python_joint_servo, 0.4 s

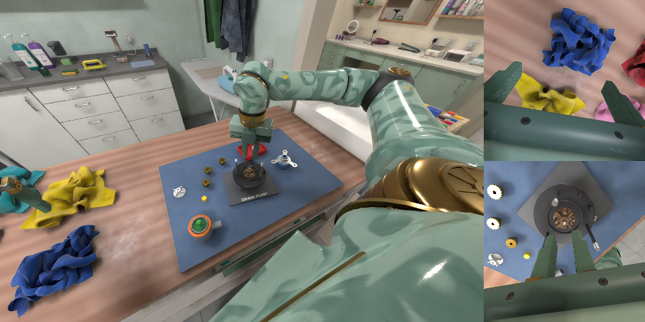R joints 101 69 -90 123 -124 113 71, 397 -306 168, 0 -1 -100, -80 -60 0, 22. L joints 108 41 -95 91 135 -112 87, 525 222 206, 0 0 -100, 0 100 0, 110. Torso joints 328. Base. Head -40 46. Camera 132 -51 515, 54 -44 -72, -64 -77 0
right.servo_j([1.755, 1.200, -1.567, 2.151, -2.172, 1.966, 1.234])
right.gripper.move(0.022)
left.servo_j([1.881, 0.712, -1.655, 1.586, 2.350, -1.959, 1.512])
left.gripper.move(0.110)
torso.move(0.328)
base.move(0.000, 0.000, 0.000)
head.move(-0.691, 0.800)

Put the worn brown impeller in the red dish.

right.servo_j([1.607, 1.198, -1.598, 2.146, -2.231, 1.809, 1.312])
